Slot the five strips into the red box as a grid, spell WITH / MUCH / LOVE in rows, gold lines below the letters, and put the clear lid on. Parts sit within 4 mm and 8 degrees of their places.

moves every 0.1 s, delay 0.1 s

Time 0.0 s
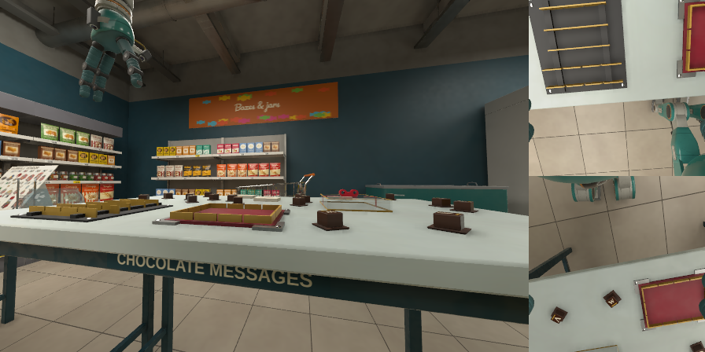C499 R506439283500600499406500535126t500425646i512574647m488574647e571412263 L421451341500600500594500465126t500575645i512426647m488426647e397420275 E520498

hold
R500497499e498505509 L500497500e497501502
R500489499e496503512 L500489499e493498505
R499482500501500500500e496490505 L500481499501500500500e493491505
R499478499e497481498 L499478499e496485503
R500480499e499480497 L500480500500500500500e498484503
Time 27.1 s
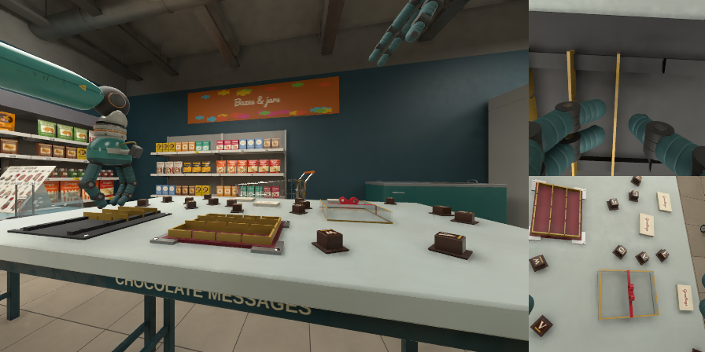C501 R565437338453579539520467592126t500425646i512574647m488574647e606434256 L408515356500600500479500402017t500518646i512484646m488483646e378454287 E520500

L490511503499499500500t500495498i500502499m500502499
L493511502t500498500i500502500m500502500
L496511501500500500500t500494498i500504499m500504499
L498510500t500499501i500502501m500502501
L500507500t500496501i500504501m500504501
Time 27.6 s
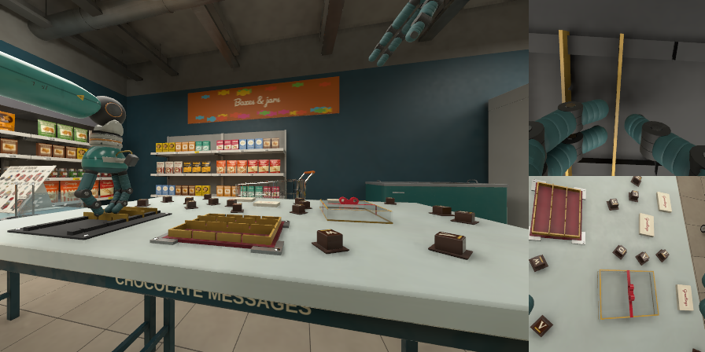C501 R565437338453579539520467592126t500425646i512574647m488574647e606434256 L404521357500600500479500402012t500514645i512486646m488486646e378455287 E520500

Li500504501m500504501
Lt500496500i500505500m500505500
L500500500t500494500i500506500m500506500
Li500506500m500506500
Lt500493496i500506497m500506497
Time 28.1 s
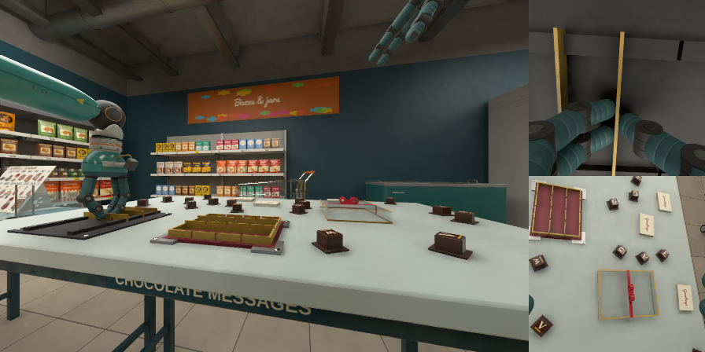C501 R565437338453579539520467592126t500425646i512574647m488574647e606434256 L404523357500600500479500402001t500509646i512491647m488491647e378455287 E520500

Lt500484491i500513493m500513493
Lt500476484i500519489m500519489
L500499500t500477486i500518490m500518490
L500491500
L501482500
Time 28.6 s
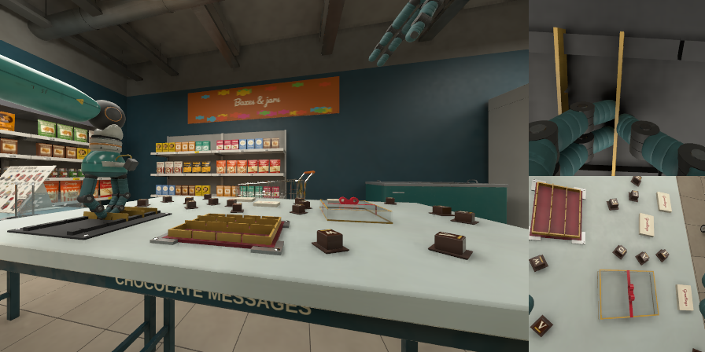C501 R565437338453579539520467592126t500425646i512574647m488574647e606434256 L404523357500600500479500402000t500507644i512493646m488493646e378455287 E520500

L506476498500498500500i500518491m500518491
L514474496500496500500
L525479494501490500500
L537487492501484500500
L548493490501477500500
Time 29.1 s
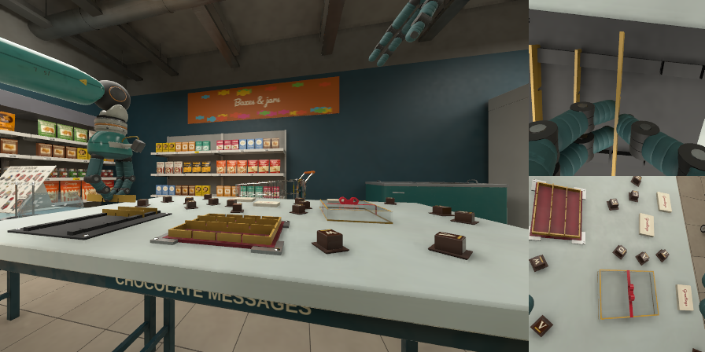C501 R565437338453579539520467592126t500425646i512574647m488574647e606434256 L410511355500600501487501401000t500507644i512493646m488493646e378454287 E520500

L556497487501470501500e511507519
L561500486502467501500e515510525
L564499486502465501500e521513531
L562501485501465500500
L562500486502465500500
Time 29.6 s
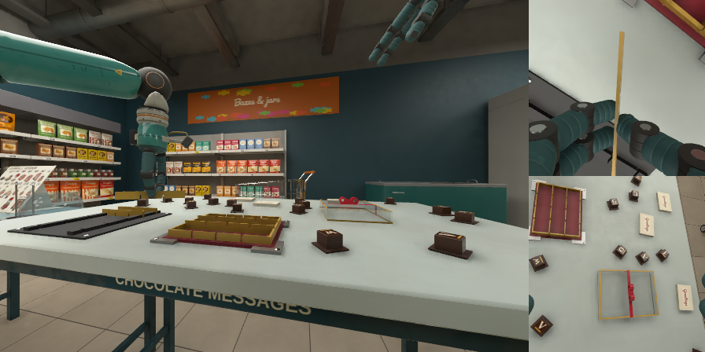C501 R565437338453579539520467592126t500425646i512574647m488574647e606434256 L440510348498600502540503408000t500507644i512493646m488493646e385459299 E520500

L562499486502466501500
L562500486501466501500
L562500486501466500500e551507532
L561501486501467500500e553495526
L553504488501473501500e546495519
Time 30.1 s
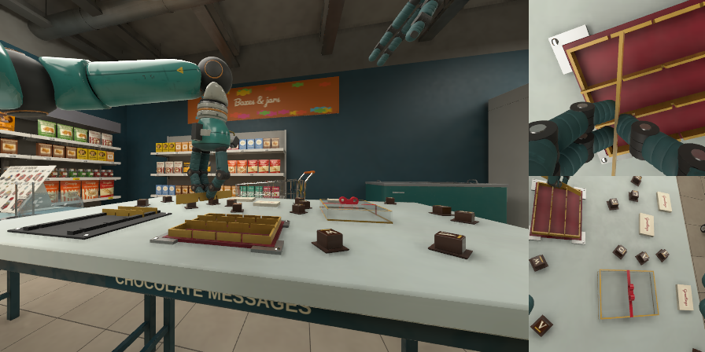C501 R565437338453579539520467592126t500425646i512574647m488574647e606433256 L474510340495600502587506451000t500507644i512493646m488493646e408466318 E520500

L543509490500482500500e540502514
L528515493500490500500e524506508
L515517497
L506513499500499499500
L501509500
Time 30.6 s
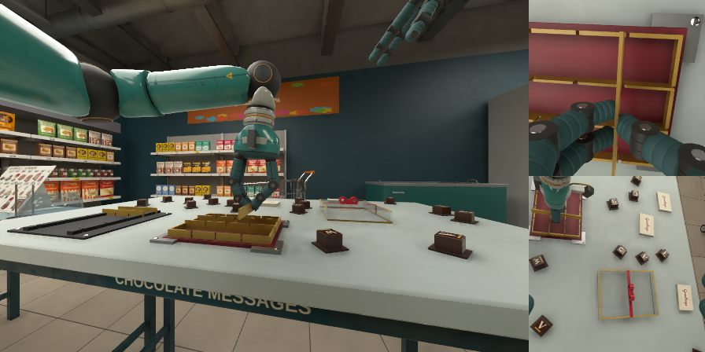C501 R565437338453579539520467592126t500425646i512574647m488574647e606433256 L495515336492600500597507478000t500507644i512493646m488493646e426466325 E520500

L499504500
L499502500
hold
L500500500
hold
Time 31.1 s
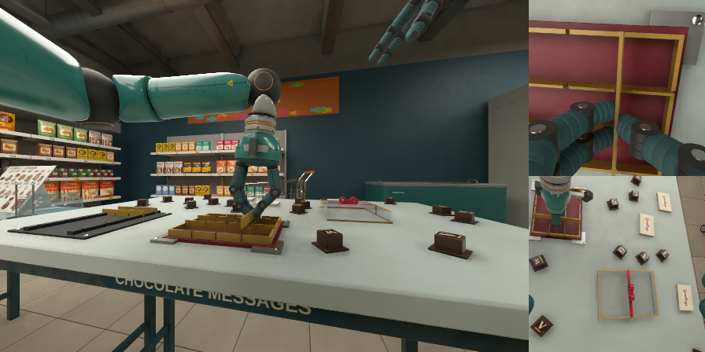C501 R565437338453579539520467592126t500425646i512574647m488574647e606434256 L495518336493600500598507479000t500507644i512493646m488493646e426468326 E520500

hold
L500501500500500501500
L499502500
L499504501
L500506501
L500505500
L500504500
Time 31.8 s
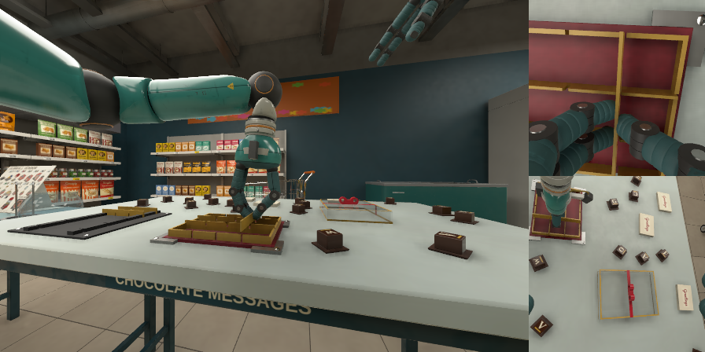C501 R565437338453579539520467592126t500425646i512574647m488574647e606434256 L495519336492600500597507479000t500507644i512493646m488493646e426469326 E520500

L501502499
L502501499
L503501500
hold
L502500500t500479488i500519490m500519490
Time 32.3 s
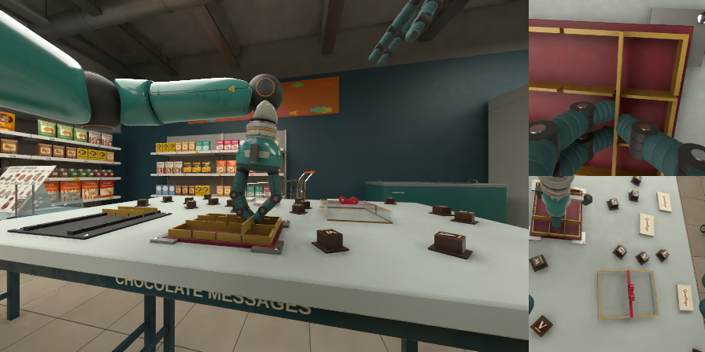C501 R565437338453579539520467592126t500425646i512574647m488574647e606434256 L495521336492600500597508479000t500507644i512493646m488493646e427469326 E520500

L502501500
L500501500
L498501500
L499501500
L500502500
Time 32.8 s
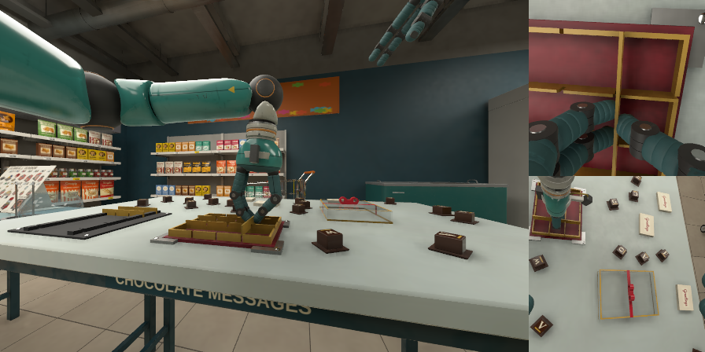C501 R565437338453579539520467592126t500425646i512574647m488574647e606434256 L495521336492600500597507479000t500507644i512493646m488493646e426469326 E520500

hold
hold
hold
L500501500
L500503500
L500504500
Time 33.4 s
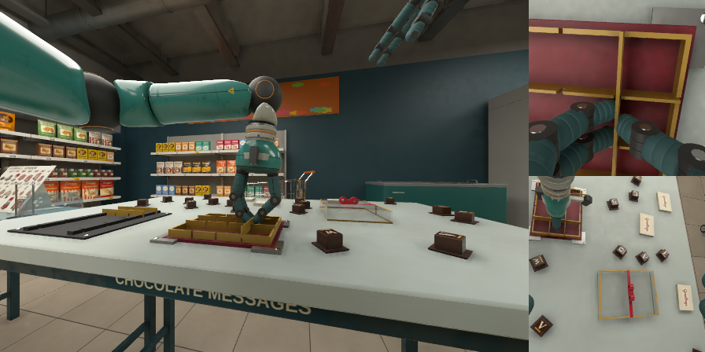C501 R565437338453579539520467592126t500425646i512574647m488574647e606434256 L495521336492600500597507479000t500507644i512493646m488493646e426470326 E520500

L500504500
L500503500
L500502500
hold
hold
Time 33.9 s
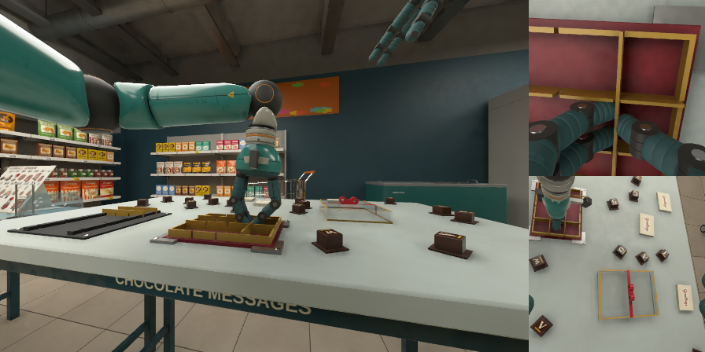C501 R565437338453579539520467592126t500425646i512574647m488574647e606434256 L495523336492600500597507479000t500507644i512493646m488493646e426470326 E520500

Lt500489495i500510496m500510496
L500500500t500501500i500501500m500501500
Lt500501500i500499500m500499500
Lt500502500i500497500m500497500
Lt500503499i500496499m500496499
L500499500t500506500i500494500m500494500
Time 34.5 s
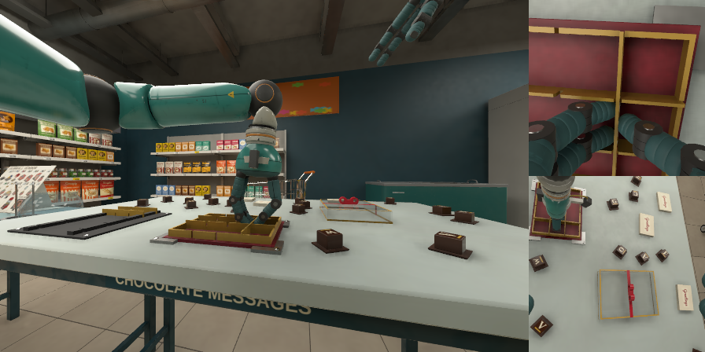C501 R565437338453579539520467592126t500425646i512574647m488574647e606434256 L495523336492600500597507479001t500509645i512491647m488491647e426470326 E520500

L500491500t500507500i500494500
L498481500501499500500t500505501m500495501
L491476503501497500500t500504500i500496500m500496500
L481477506500495500500t500502500
L469483511499489499500t500502500
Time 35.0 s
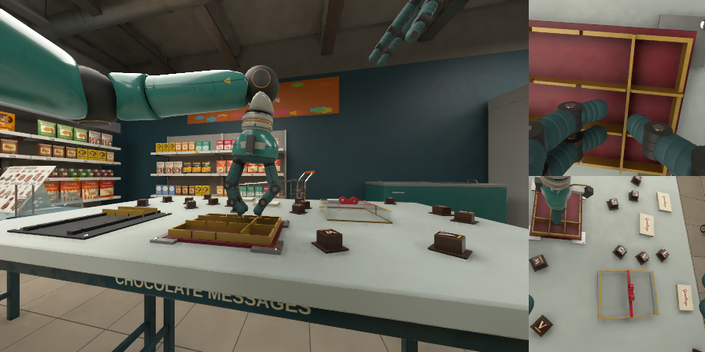C501 R565437338453579539520467592126t500425646i512574647m488574647e606434256 L492515337492600500598508482015t500517645i512484646m488485647e425467325 E520500

L457490515500481499500
L447496518500474499500
L441499520500470499500
L439500521501468498500
L439500521501467498500e461489471
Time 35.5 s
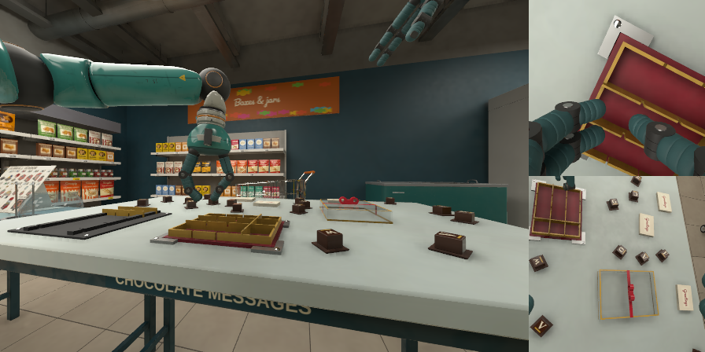C501 R565437338453579539520467592126t500425646i512574647m488574647e606434256 L465511346495600498597505525018t500518645i512483646m488483646e405464316 E520500

L438500521501467499500
L439500520501467499500
L439501520501468499500
L439501521502468500500
L439500521502468500500
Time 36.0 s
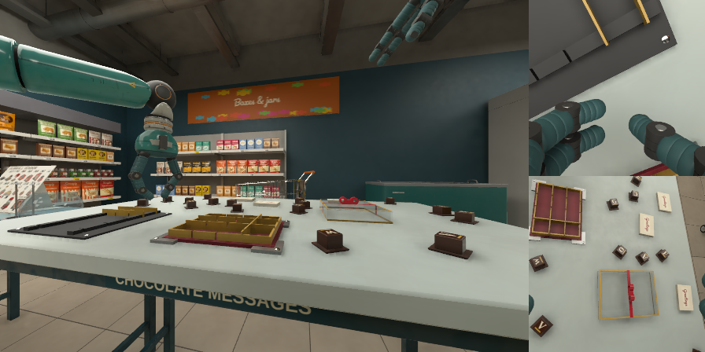C501 R565437338453579539520467592126t500425646i512574647m488574647e606434256 L432511357499600498563502577018t500518645i512483646m488483646e387459301 E520500

L441500520502469500500
L446501518501475500500
L455503515501483500500
L469506511501492501500
L481509506500497501500
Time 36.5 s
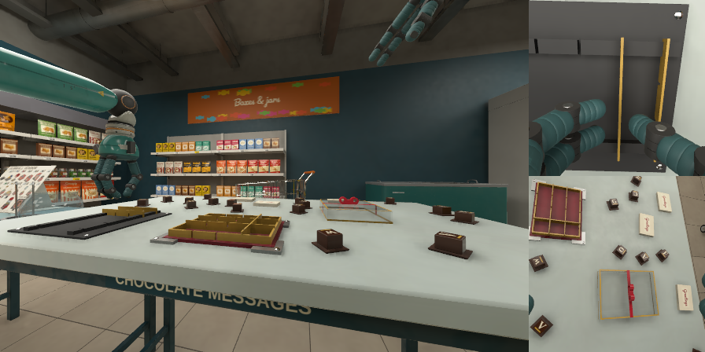C501 R565437338453579539520467592126t500425646i512574647m488574647e606434256 L403512367501600500522500597018t500518645i512483646m488483646e382458295 E520500

L491508503
L497506501
L500504500
L501502500
hold
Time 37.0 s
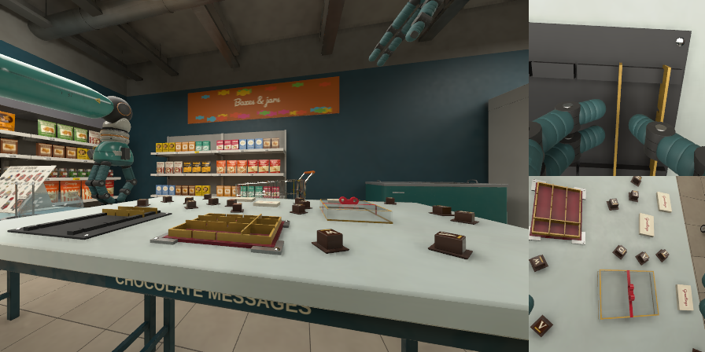C501 R565437338453579539520467592126t500425646i512574647m488574647e606434256 L399515368500600500521500598018t500518645i512483646m488483646e382459296 E520500

hold
hold
L507504499
L514508498t500498500i500502500m500502500
L514510497t500495499i500504499m500504499
L511510498t500498500i500502500m500502500
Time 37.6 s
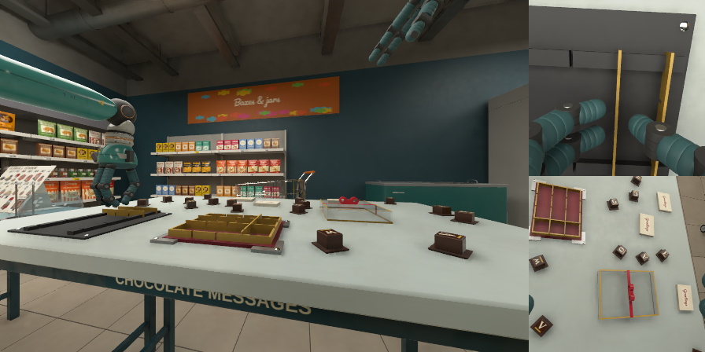C501 R565437338453579539520467592126t500425646i512574647m488574647e606434256 L403518368500600500521500598016t500517645i512484646m488484646e382459296 E520500

L506511499t500494498i500505499m500505499
L503511499t500499501i500502501m500502501
L501507500t500497501i500504501m500504501
L500503500i500503501m500503501
Lt500496501i500505500m500505500
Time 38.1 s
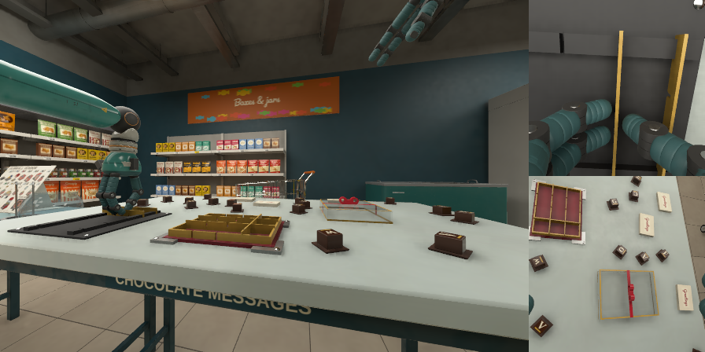C501 R565437338453579539520467592126t500425646i512574647m488574647e606434256 L406523367500600500521500598007t500513645i512488647m488488647e383460297 E520500

Lt500495500i500506500m500506500
Lt500495500i500506500m500506500
Lt500498499i500502499m500502499
Lt500489495i500508496m500508496
Lt500481489i500514492m500514492
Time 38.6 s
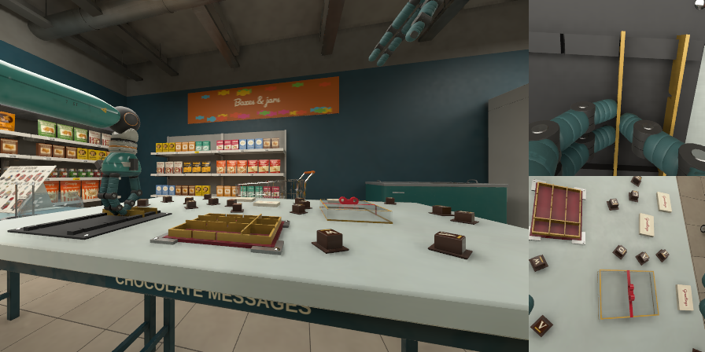C501 R565437338453579539520467592126t500425646i512574647m488574647e606434256 L406523367500600500521500598000t500510646i512493647m488493647e382460297 E520500

L500499500t500476485i500518490m500518490
L500490500t500477486m500518490
L501481500i500519490m500519490
L507475498501502500500
L515475495500505500500t500478487
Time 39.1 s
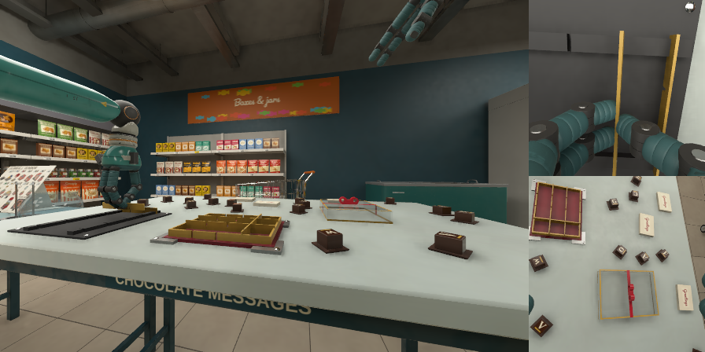C501 R565437338453579539520467592126t500425646i512574647m488574647e606434256 L406517367500600500522500598000t500507644i512494646m488494646e383460296 E520500

L526480490499512500500
L537488487499520500500e504496503
L548494483499529501500e507497507
L557498479498535501500
L561500477498538501500
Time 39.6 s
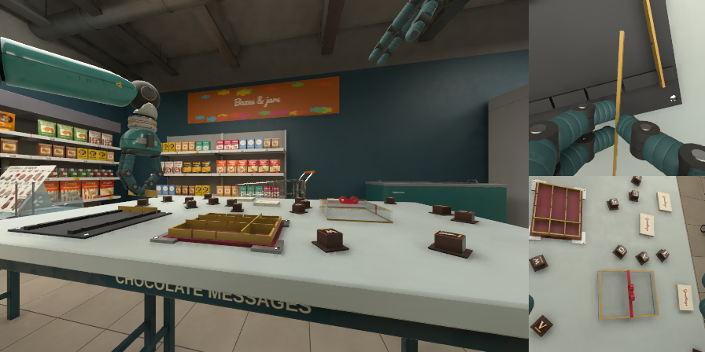C501 R565437338453579539520467592126t500425646i512574647m488574647e606433256 L426509360499600499556501583000t500507644i512494646m488494646e385457298 E520500

L562500477498539501500
L562500478498539501500
L563499478498539501500
L563500477499539501500
L561501477499537501500e539505526
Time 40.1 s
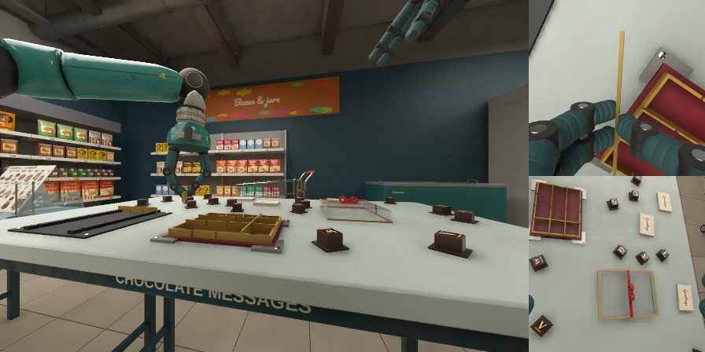C501 R565437338453579539520467592126t500425646i512574647m488574647e606433256 L460509347495600498597505523000t500507644i512494646m488494646e397461311 E520500

L553505480499530501500e537504522
L544509484500522501500
L528515489500512500500
L515518495500505500500
L506515498
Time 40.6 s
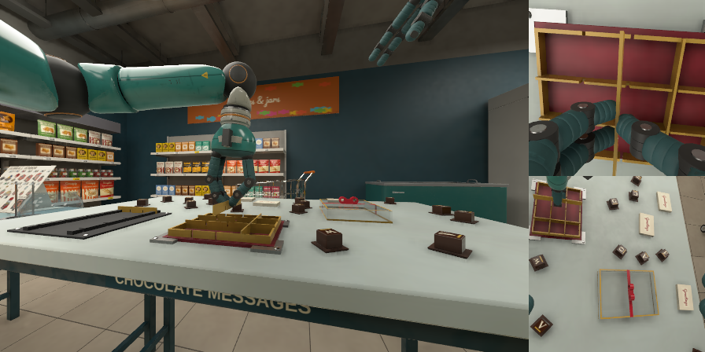C501 R565437338453579539520467592126t500425646i512574647m488574647e606433256 L483514338493600501598507480000t500507644i512494646m488494646e415465322 E520500

L501508500
L499504500500500499500
hold
hold
hold
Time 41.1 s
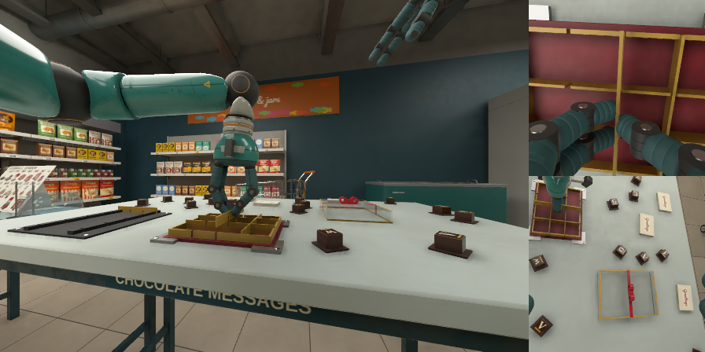C501 R565437338453579539520467592126t500425646i512574647m488574647e606433256 L484518338494600500598506479000t500507644i512494646m488494646e416467322 E520500

hold
L500501501
L499502501
L499504500
L500505500
L500505500
L500504500
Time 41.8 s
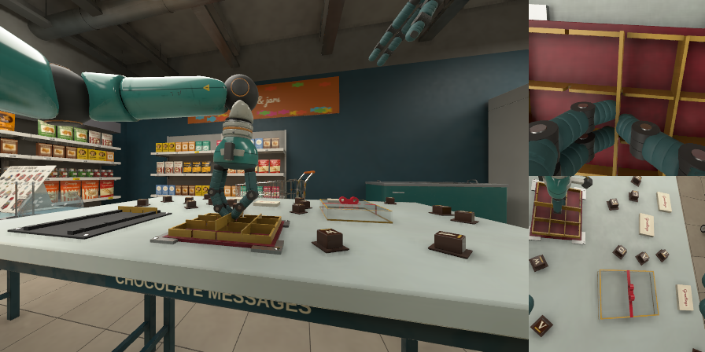C501 R565437338453579539520467592126t500425646i512574647m488574647e606433256 L484520338494600500598506479000t500507644i512494646m488494646e415468322 E520500

L501502499
L502502499
L502502500
L502500500
L502500500
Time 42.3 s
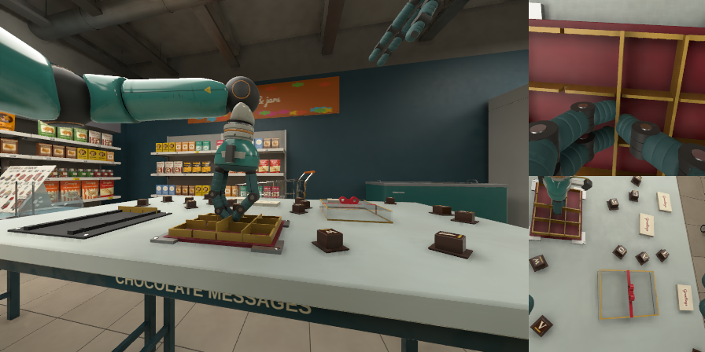C501 R565437338453579539520467592126t500425646i512574647m488574647e606433256 L484520338494600500598506479000t500507644i512494646m488494646e416469322 E520500

hold
L500501500
L498501500
hold
L500501500
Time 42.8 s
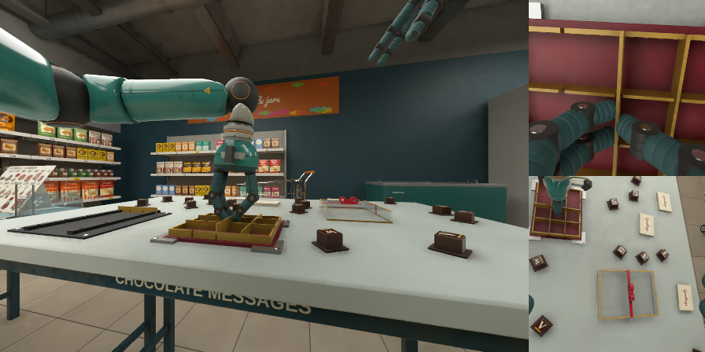C501 R565437338453579539520467592126t500425646i512574647m488574647e606433256 L484521338494600500598506479000t500507644i512494646m488494646e415469322 E520500

L500502500
hold
Lt500479488
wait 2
L500501500
L500503500
L500504500
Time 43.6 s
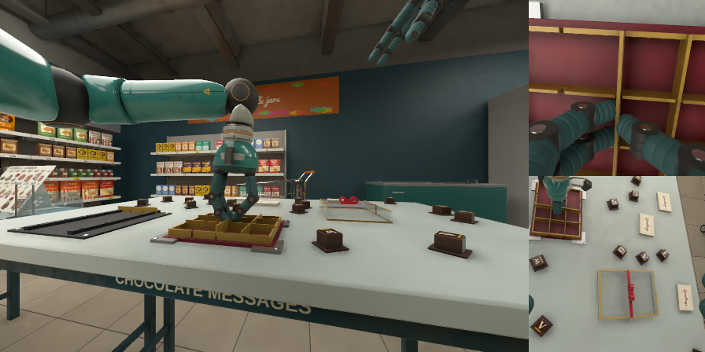C501 R565437338453579539520467592126t500425646i512574647m488574647e606433256 L484521338494600500598506479000t500507644i512494646m488494646e415469322 E520500

L500504500
L500503500
hold
hold
Lt500489495i500510496m500510496
Lt500501500i500501500m500501500
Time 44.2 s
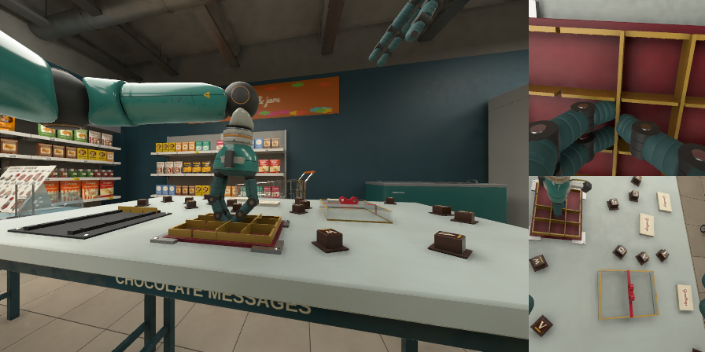C501 R565437338453579539520467592126t500425646i512574647m488574647e606433256 L484523338494600501598506479000t500507644i512494646m488494646e415470322 E520500

Lt500502500i500499500m500499500
L500501500t500502500i500497500m500497500
Lt500503500i500496500m500496500
L500499500t500506500i500493500m500493500
L500490500t500506500
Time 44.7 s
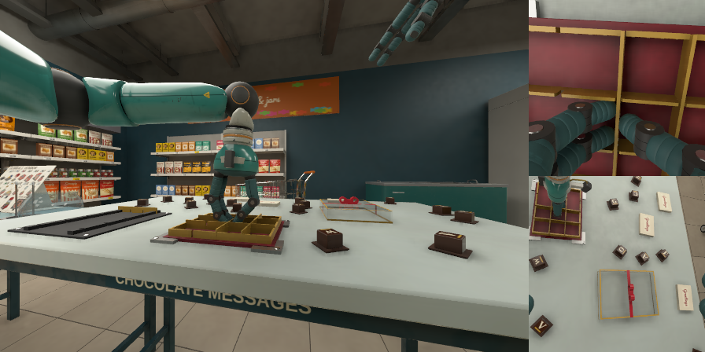C501 R565437338453579539520467592126t500425646i512574647m488574647e606433256 L484523338494600500598506479002t500510645i512491646m488491646e415470322 E520500

L498480501t500504500
L490476505500497500500t500504500i500496500m500496500
L481477509500493500500
L468484516500485499500
L456492521500476499500
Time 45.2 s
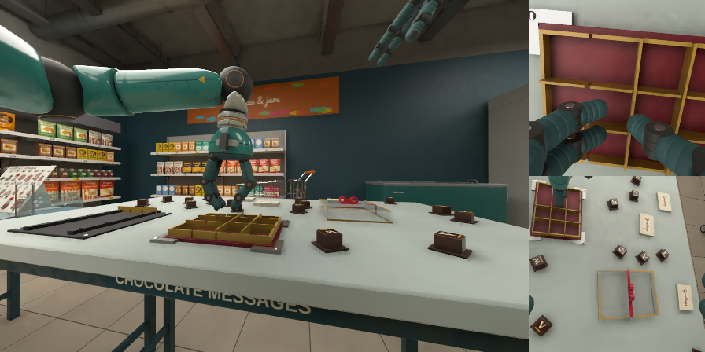C501 R565437338453579539520467592126t500425646i512574647m488574647e606433256 L480513340494600500599506484016t500517645i512484646m488484646e412465321 E520500

L447497526500469499500e466492479
L442499529500465498500e467491477
L439500530501463498500e470493477
L439500529501463499500e476495480
L439500529501463500500e482495483
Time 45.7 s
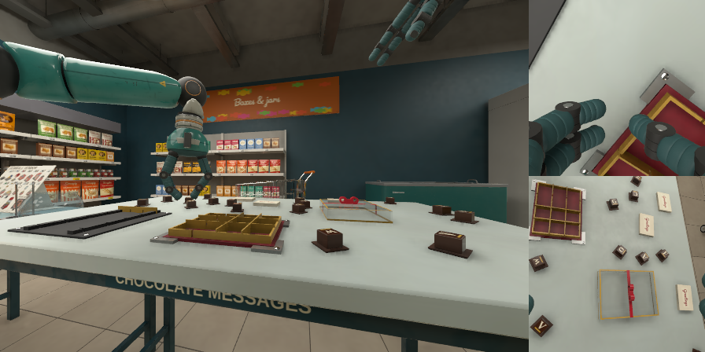C501 R565437338453579539520467592126t500425646i512574647m488574647e606433256 L451511354498600498591503541018t500518645i512483646m488483647e395461309 E520500

L440501530502463500500
L440500530502463500500
L441500529502464500500
L446501526502470500500
L454503522502478500500
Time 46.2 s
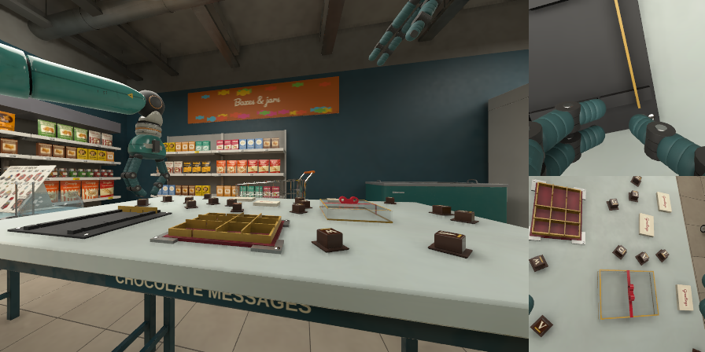C501 R565437338453579539520467592126t500425646i512574647m488574647e606433256 L418511371500600499542501591018t500518645i512483646m488483647e389460303 E520500

L468506516501488500500
L481508510500496501500
L491508505
L498507502501500501500
hold
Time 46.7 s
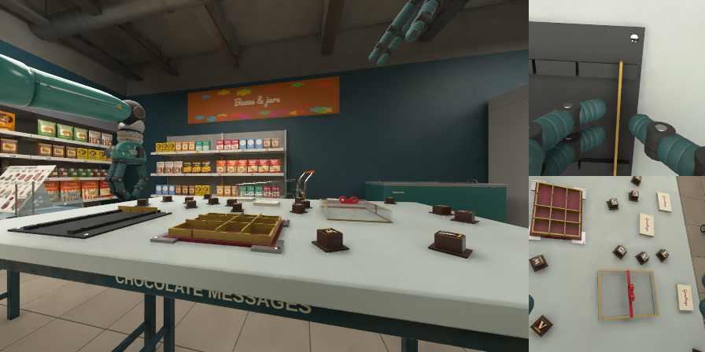C501 R565437338453579539520467592126t500425646i512574647m488574647e606433256 L401514378500600499522501598018t500518645i512483646m488483647e390463305 E520500

L500501500
hold
hold
hold
L508505499
L514509497t500497500i500502500m500502500
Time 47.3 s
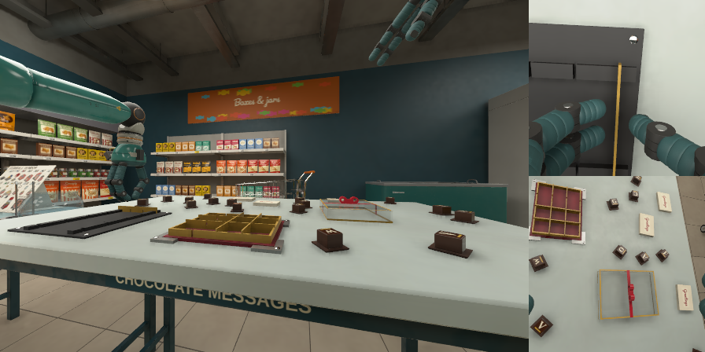C501 R565437338453579539520467592126t500425646i512574647m488574647e606433256 L402515379500600500521500598018t500518645i512483646m488483647e390463305 E520500

L514510497t500496499i500504499m500504499
L511510498500499500500t500498500i500502500m500502500
L507511499t500495499i500504499m500505499
L503511500t500489496i500509497m500509497
L500508500t500497501i500504501m500504501
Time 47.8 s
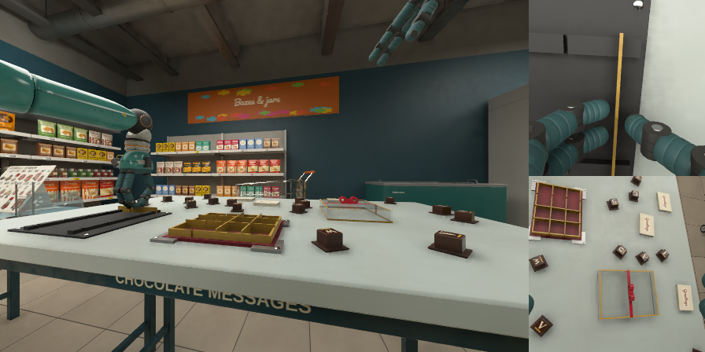C501 R565437338453579539520467592126t500425646i512574647m488574647e606433256 L408521377500600500521500598010t500514644i512487646m488487646e389464305 E520500

Lt500499502m500503501
Lt500504502i500497501m500497501
L500500500t500491496i500507497m500507497
Lt500481490i500515493m500515493
Lt500497501i500503501m500503501
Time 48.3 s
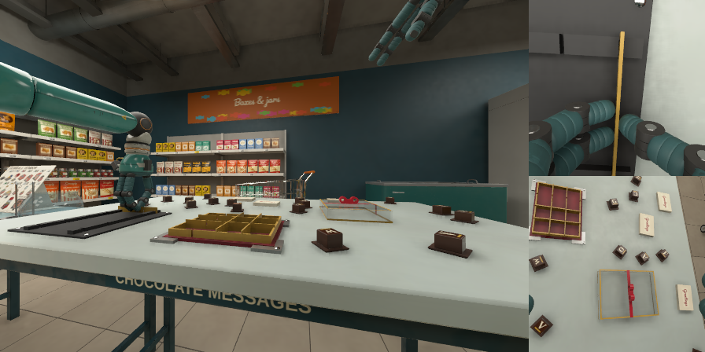C501 R565437338453579539520467592126t500425646i512574647m488574647e606433256 L408523377500600500521500598000t500508644i512492645m488492645e389465305 E520500

Lt500499500i500501500m500502500
Lt500490495i500508496m500509496
R500502500t500504500i500496500m500496500 L500499500t500480487i500516491m500516491
R500509497t500512500i500488500m500488500 L500492500t500480488m500516491
R501519494500499499500 L501482500t500479488i500517492m500517491
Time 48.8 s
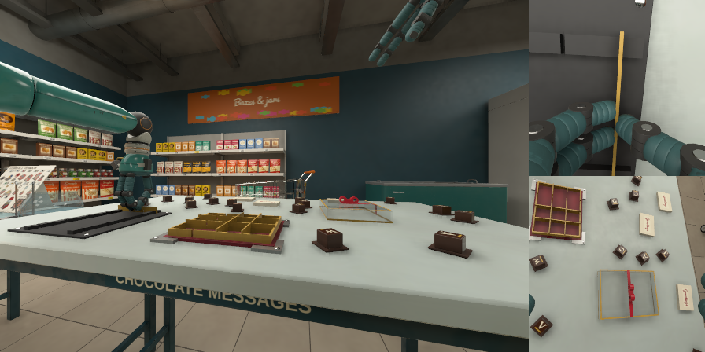C501 R565438338453579539520467592126t500427646i512571647m488571647e606434256 L408522377500600500521500598000t500507643i512493645m488493645e389465305 E520500

R503534490497494495500t500510499i500489499m500489499e513509493 L506476497500502500500t500480489
R502546486494489491500t500507499i500489499m500490499 L511475494499506500500
R502555484492484487500t500506500i500489500m500489500 L519480489499512500500
R502561483491481485500t500506500i500488500m500488500 L528487484499518500500
R502563481492480483500t500506500i500487500m500487500e505516504 L538493479499527500500
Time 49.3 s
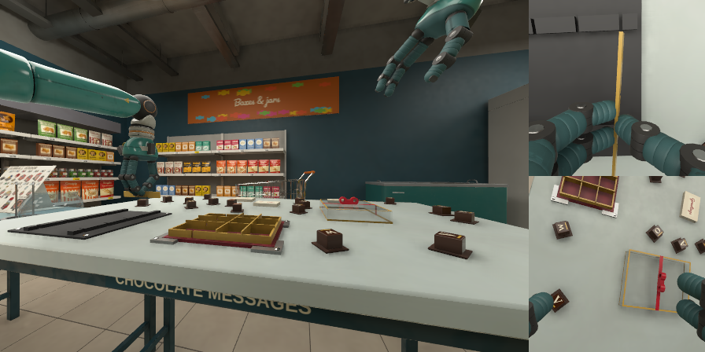C501 R566461331461589523497474596094t500442645i512553646m488553646e612440254 L414511374500600500534500594000t500506643i512493645m488493645e390462305 E520500

R502563480493480482500t500507500i500488500m500488500e503513505 L546497474498534500500
R501563481494480481500t500508500i500488500m500488500e503513503 L552499471498539501500
R501563481495480481500t500509500i500488500m500488500e502514505 L555500470499541501500e508499507
R501559482497482483500t500509500i500488500m500488500e502515505 L556500469498541501500e512500511
R501553484498485486500t500509500i500489500m500488500e502514504 L556500469498541501500e517502515
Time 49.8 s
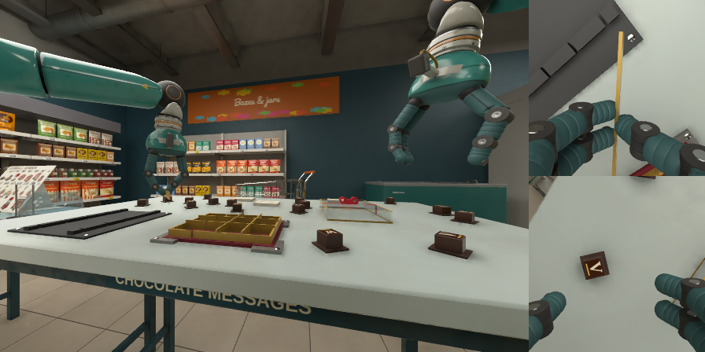C501 R568496319489599502455493589066t500453645i512536647m488536647e615449256 L441509358497600499586503551000t500506643i512493645m488493645e391460306 E520500

R501542489499491491500t500509500i500495500m500495500e503513502 L554500470499540501500
R500531493500496496500t500512500i500495500m500495500e503509500 L551501471499538501500
R500518497t500512500e502506500 L545505475499530501500
R501509499t500504500i500499500m500499500 L535510480499521501500
R500503500t500506499i500494499m500494499 L522514488499512500500
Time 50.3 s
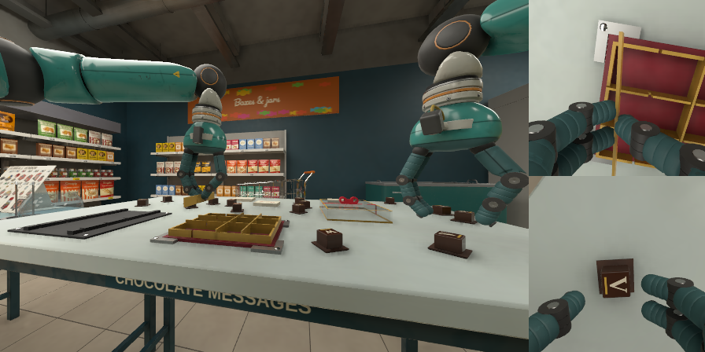C501 R568514315500600501444500583042t500468646i512526647m488527647e616455257 L469511343494600500599506486000t500506643i512493645m488493645e402462315 E520500

Rt500503500i500499500m500499500 L511518493499505500500
Rt500506499i500496499m500496499 L505514497
Rt500514497i500492498m500491498 L502508500500500499500
Rt500501500i500502500m500502500 L500504501
Ri500504501m500504501 L499502500
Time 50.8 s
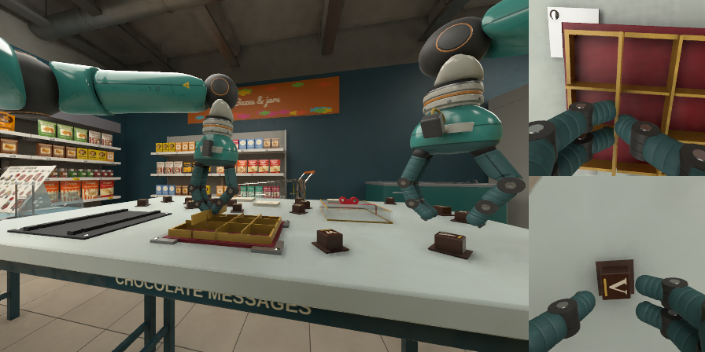C501 R568515315500600501444499583026t500477644i512521645m488520645e616455257 L473518340494600500597506478000t500506643i512493645m488493645e407466318 E520500

Rt500494502
hold
hold
L500500501
L499501501
L500504501
